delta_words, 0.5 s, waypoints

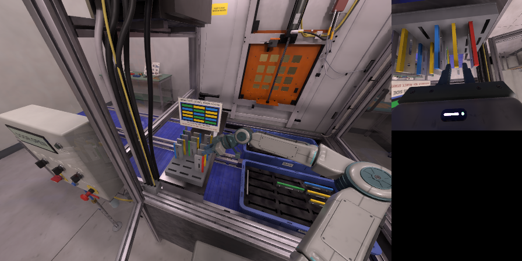R 51 492 507, -72 65 25, -33 0 -94, 27. Base. Head 16 35. Camera 1615, 0 58 81, 100 0 0

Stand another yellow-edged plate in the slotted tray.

R right 1 down 24 tipleft 1 close 27 B500500500 E500500
